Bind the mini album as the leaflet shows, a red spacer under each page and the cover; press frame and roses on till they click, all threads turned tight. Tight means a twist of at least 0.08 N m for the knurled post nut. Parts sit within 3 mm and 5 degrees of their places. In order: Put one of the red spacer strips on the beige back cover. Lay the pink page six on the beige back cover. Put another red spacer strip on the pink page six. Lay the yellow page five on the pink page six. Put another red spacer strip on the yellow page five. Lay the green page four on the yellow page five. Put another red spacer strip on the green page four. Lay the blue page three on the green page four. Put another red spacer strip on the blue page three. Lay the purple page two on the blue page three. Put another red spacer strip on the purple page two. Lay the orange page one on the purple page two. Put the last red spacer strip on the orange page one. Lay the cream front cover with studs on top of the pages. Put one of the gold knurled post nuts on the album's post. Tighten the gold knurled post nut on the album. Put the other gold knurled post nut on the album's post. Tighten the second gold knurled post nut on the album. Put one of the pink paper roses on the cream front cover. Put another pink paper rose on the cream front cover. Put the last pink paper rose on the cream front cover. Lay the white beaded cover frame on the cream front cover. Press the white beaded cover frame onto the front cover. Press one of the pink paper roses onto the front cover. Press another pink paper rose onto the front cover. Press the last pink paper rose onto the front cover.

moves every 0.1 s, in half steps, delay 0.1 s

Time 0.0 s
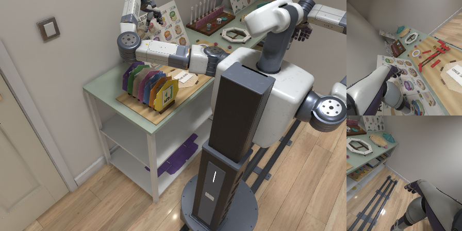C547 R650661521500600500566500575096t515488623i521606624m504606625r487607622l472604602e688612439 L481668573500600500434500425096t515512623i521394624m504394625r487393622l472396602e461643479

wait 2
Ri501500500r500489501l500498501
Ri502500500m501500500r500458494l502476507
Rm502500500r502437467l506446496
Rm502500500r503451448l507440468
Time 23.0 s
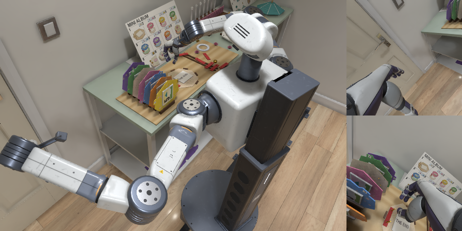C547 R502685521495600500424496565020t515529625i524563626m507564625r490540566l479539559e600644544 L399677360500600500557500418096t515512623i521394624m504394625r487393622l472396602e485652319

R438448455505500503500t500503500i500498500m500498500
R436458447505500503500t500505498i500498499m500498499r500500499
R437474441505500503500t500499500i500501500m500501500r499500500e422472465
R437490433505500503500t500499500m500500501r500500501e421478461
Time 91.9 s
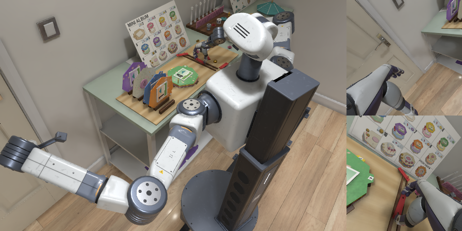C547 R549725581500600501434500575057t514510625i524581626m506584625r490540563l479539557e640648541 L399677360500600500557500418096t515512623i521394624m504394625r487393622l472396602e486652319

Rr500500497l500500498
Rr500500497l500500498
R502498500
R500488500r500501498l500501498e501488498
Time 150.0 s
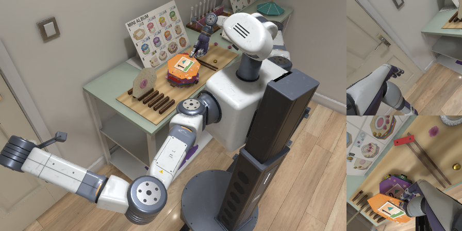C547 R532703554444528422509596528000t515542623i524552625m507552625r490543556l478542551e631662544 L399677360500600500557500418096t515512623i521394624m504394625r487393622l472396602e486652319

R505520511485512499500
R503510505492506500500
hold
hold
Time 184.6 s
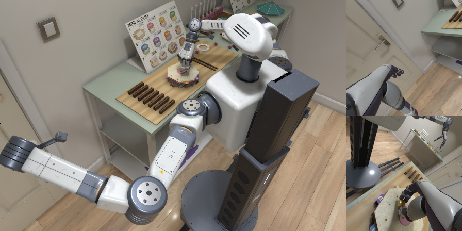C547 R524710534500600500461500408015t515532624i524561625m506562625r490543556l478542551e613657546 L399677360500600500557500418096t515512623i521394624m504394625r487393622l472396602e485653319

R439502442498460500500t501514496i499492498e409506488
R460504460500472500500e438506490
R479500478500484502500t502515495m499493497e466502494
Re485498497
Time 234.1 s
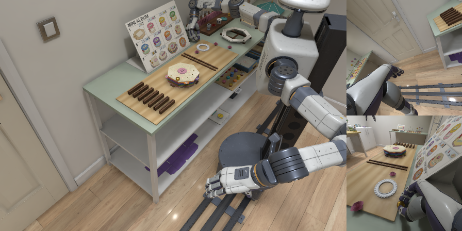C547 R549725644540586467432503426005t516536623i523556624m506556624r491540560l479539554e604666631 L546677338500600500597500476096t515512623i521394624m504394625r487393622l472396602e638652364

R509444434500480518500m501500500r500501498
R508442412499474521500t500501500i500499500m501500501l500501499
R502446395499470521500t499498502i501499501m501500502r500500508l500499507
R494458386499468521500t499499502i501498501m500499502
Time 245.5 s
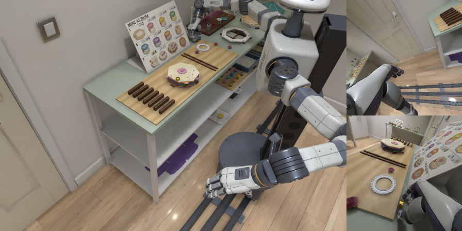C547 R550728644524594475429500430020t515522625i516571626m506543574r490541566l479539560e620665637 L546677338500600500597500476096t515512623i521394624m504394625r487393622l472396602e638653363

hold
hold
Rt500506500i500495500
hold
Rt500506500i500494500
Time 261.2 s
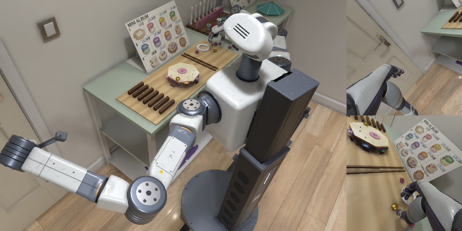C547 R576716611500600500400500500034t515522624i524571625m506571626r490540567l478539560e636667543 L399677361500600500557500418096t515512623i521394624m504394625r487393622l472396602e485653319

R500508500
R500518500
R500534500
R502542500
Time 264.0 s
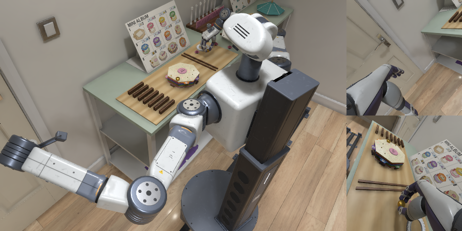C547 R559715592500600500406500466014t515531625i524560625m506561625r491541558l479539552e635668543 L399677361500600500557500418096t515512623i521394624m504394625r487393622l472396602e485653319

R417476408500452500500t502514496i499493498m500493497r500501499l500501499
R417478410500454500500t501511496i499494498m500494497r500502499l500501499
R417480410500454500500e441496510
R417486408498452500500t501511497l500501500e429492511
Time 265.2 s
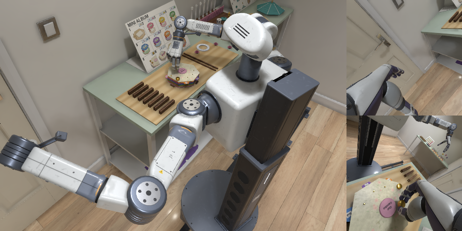C547 R511710539500600500473500404014t515530624i524559625m506560625r490543556l478542551e593667544 L399677361500600500557500418096t515512623i521394624m504394625r487393622l472396602e485653319

R462500460500480500500t501512497
R481500480500490500500
R492500492
hold
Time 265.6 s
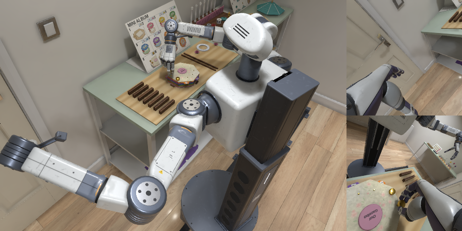C547 R504710532500600500486500401014t515531625i524560625m506560625r490543556l478542551e582667541 L399677361500600500557500418096t515512623i521394624m504394625r487393622l472396602e485653319

hold
R500504500
R500510500
R500518500
R500520500
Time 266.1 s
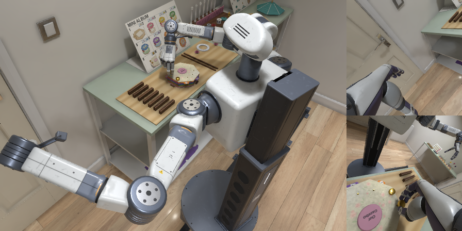C547 R504711531500600500485500401014t515531625i524560625m506560625r490543556l478542551e582668541 L399677361500600500557500418096t515512623i521394624m504394625r487393622l472396602e485653319

R500520498
R500518498
R500512500
R500506500
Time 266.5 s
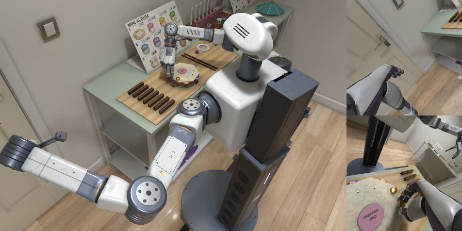C547 R504715531500600500485500401014t515531625i524560625m506560625r490543556l478542551e582670540 L399677361500600500557500418096t515512623i521394624m504394625r487393622l472396602e485653319

R500502500
hold
hold
R500502502500510500500
R500502502500528500500e527500510
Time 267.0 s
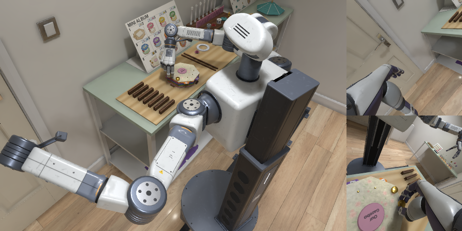C547 R504715531500600500485500401014t515531625i524560625m506560625r490543556l478542551e582670540 L399677361500600500557500418096t515512623i521394624m504394625r487393622l472396602e485653319

R500502502500560500500
R500502502500590500500e590498524
R500502502500606500500t502513496i499494498m500494498
R500500502500608502500t502515495i498493498m500493497
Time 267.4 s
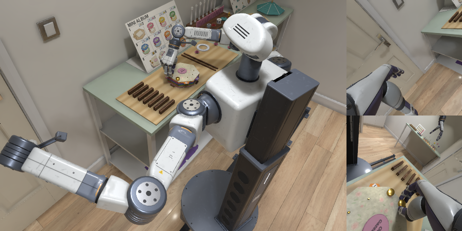C547 R504716532500600500444501417014t515531624i524560625m506560624r490543556l478542551e592670543 L399677361500600500557500418096t515512623i521394624m504394625r487393622l472396602e485653319

R500500500500604502500t503516495i498492498m499492497e575476511
R500500500500598502500
R500500500498594500500t502515495i498491497
R500500500498590500500m500492497
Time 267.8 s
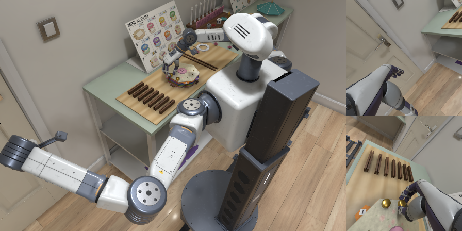C547 R504716532500600501404500471013t515532624i524560625m505560625r490543556l478542551e607666546 L399677361500600500557500418096t515512623i521394624m504394625r487393622l472396602e485653319

R500500500498590500500
R500502500500594500500
R500502500500600500500
R500500500500606500500
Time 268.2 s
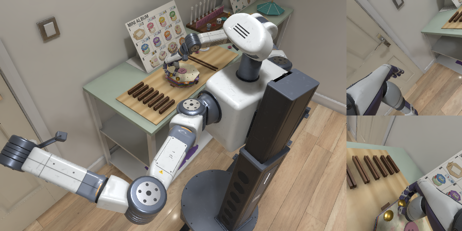C547 R504716531500600500405500532013t515532624i524560625m506560625r490543556l478542551e608662546 L399677361500600500557500418096t515512623i521394624m504394625r487393622l472396602e485653319

R498500500500608500500
R498500500500612500500
R498500500500612498500
R500500500500612498500e399508472
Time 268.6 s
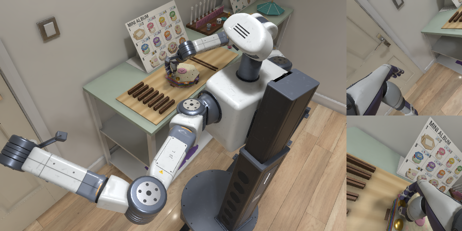C547 R504716531499600500450500587013t515532624i524560625m506560625r490543556l478542551e596664545 L399677361500600500557500418096t515512623i521394624m504394625r487393622l472396602e485653319

R500502500500612498500e400474468
R500502500500614498500e399438462 Le504496499
R500500500500614498500e406420456
R500500500499614496500e412420449
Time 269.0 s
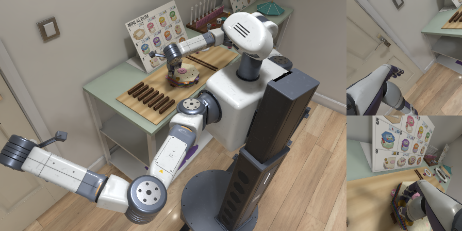C547 R504716531499600500522500597013t515531624i523559625m506559625r490543556l478542551e577660539 L399677361500600500557500418096t515512623i521394624m504394625r487393622l472396602e485652319

R500500500499608496500t501513496i499494498m500494498e424428446
R500500500500586498500t500505499i500498499m500498499e444448455
R500500500500554500500t500499500i500501500m500501500e469472472
R500500502500526500500t501497500i500503500m500503500
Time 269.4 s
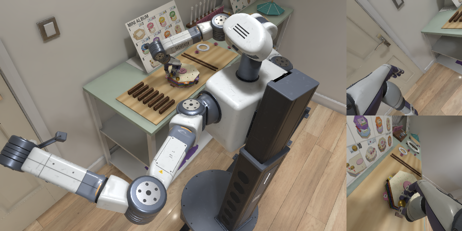C547 R504716531500600500578500562015t514530624i524560625m506560625r490543556l478542551e561646528 L399677361500600500557500418096t515512623i521394624m504394625r487393622l472396602e485653319

Rt501495500i500505500m500505500
Rt501495500i500507500m500507500r500499502l500499501
Ri500505500m500505500r500498506l501498505
Rt500499500r500499504l500499504
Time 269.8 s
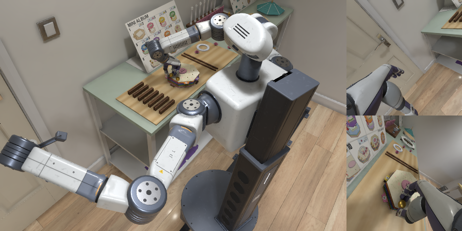C547 R504716532501600500581499559026t515525624i524566625m506566625r490542557l478541552e561646528 L399677361500600500557500418096t515512623i521394624m504394625r487393622l472396602e485653319

R500500500500480500500t500501500l501498504
R500500500500440502500r500498504l501498503e526472513
R500498500500406502500l501499503
R502498500500390500500
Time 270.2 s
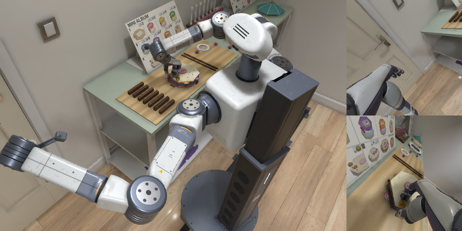C547 R504716532500600500564500576027t515526624i524568625m506568625r490540563l479538557e562644529 L399677361500600500557500418096t515512623i521394624m504394625r487393622l472396602e485653319

R502500500500386498500r500500502e569468533
R500500500500386500500l500500501
R500500500500386500500r500501501e586476533
R500500500498386500500r500501501
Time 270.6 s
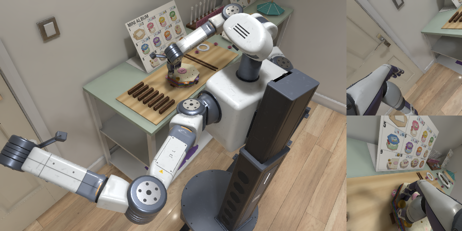C547 R504716532500600500484500599027t515526624i524568625m506568625r490540565l479539559e579636536 L399677361500600500557500418096t515512623i521394624m504394625r487393622l472396602e485653319

R502500500498386500500e598490531
R502500500498386500500
R500500500500392502500e583502520
R500500502500404502500e562498510
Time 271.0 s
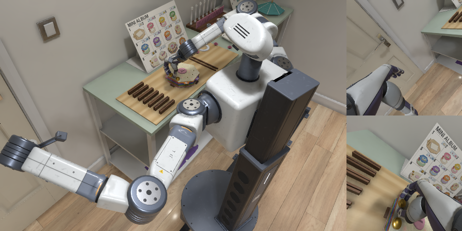C547 R504716531501600500420501560027t515526624i524568625m506568625r490540566l479539559e597636542 L399677361500600500557500418096t515512623i521394624m504394625r487393622l472396602e485653319

R500500502498414500500e539484501
R499500502498424500500
R497498503499430502500
R499498502500436502500e524544515
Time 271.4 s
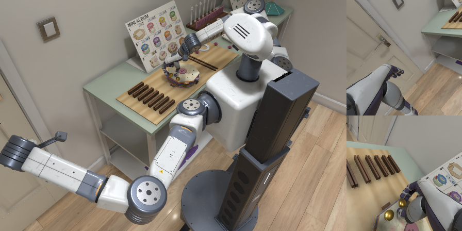C547 R504716531501600500401501516027t515526624i524568625m506568625r490540566l479539559e602634542 L399677361500600500557500418096t515512623i521394624m504394625r487393622l472396602e485653319

R499498502500436502500e526586523
R500500502500428500500e518614523
R500502502500422500500e499622515
R500502502500414500500e479612505 Le496506501
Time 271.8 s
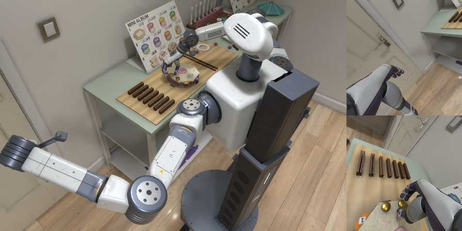C547 R504715532500600500404500472027t515526624i524568625m506568625r490540566l479539559e606647545 L399677361500600500557500418096t515512623i521394624m504394625r487393622l472396602e485653319

R500502500500404500500
R500500500500394500500
R498500499500386502500
R498500499500394502500t500505500i500496500m501496500e402512476
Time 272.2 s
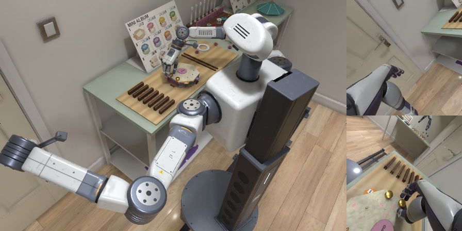C547 R504716532500600500449500414027t515526624i524568625m506568625r490540566l479539559e593666544 L399677361500600500557500418096t515512623i521394624m504394625r487393622l472396602e485653319

R498500499500422500500
R500500500501452498500i500496500m500496500
Rt500499500i500496500m500496500
R500500500502492500500i500496500m500496500
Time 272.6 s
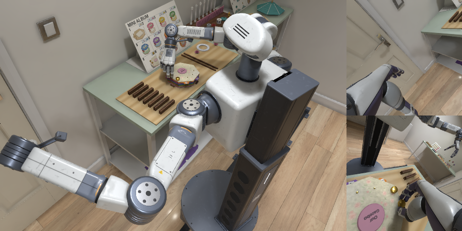C547 R504716531500600499485499401019t515529624i524563625m506563625r490540566l479539559e583666541 L399677361500600500557500418096t515512623i521394624m504394625r487393622l472396602e485653319

Ri500496500m500496500
R500500500500512500500t500502500i499500500m499500500
R500500502502552500500t500509498i499498499m500498499r500500499l500501499e549496517
R500500502502590500500t501515496i499495498m500495498r500500497l501501498
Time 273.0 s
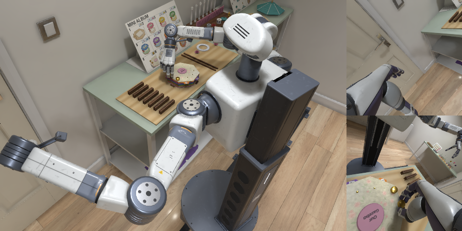C547 R504716531500600500481500402017t515529624i524561625m506561625r490540566l479539559e582666541 L399677361500600500557500418096t515512623i521394624m504394625r487393622l472396602e485653319

R502500501500610500500t501513496i499493498m500495498l501501497e600484526
R502500500499612502500t502510497r500500497
R500498498499604502500t502512496i498492497m499494497r500500497l500500498e577454515
R500498498500594502500t503513496i498491497r500500497l500500498
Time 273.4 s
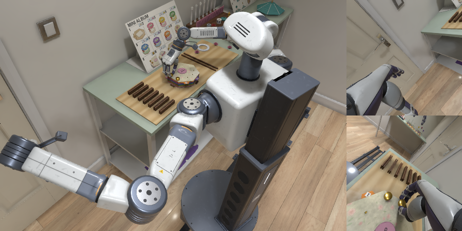C547 R504716532500600500417500444014t514531624i524561625m506560624r490540562l479540556e603661546 L399677361500600500557500418096t515512623i521394624m504394625r487393622l472396602e485653319

R500498498500586502500t503514496r500500497l500500498
R500498500500580502500t503513496i499493498r500500497l500501498e518442498
R500498500498578500500t503514496l500501498e508464498
R500498498500580498500r500501498l500501498e496486499
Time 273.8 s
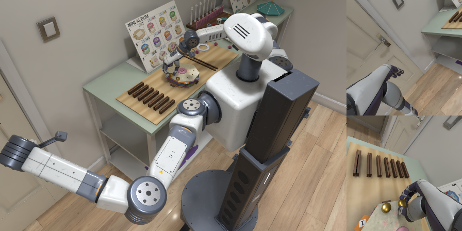C547 R504716532500600500400500496014t515531624i524561625m505559624r490540559l479541553e608651546 L399677361500600500557500418096t515512623i521394624m504394625r487393622l472396602e485653319

R500500498500584500500t502512496l500501498
R498498500500590500500t503514496i499492497r499501498
R498498500500600500500r499501499
R498498500500608500500e424498489
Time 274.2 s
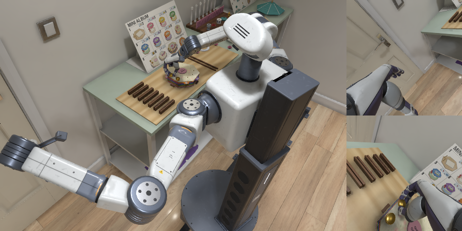C547 R504716531500600499415500553013t515532624i524560625m505559624r490541557l478542551e603652546 L399677361500600500557500418096t515512623i521394624m504394625r487393622l472396602e485653319

R498498500502614500500r500502499
R498498500501616498500e400500478
R498498500500616498500
R500498500500616498500e400514466
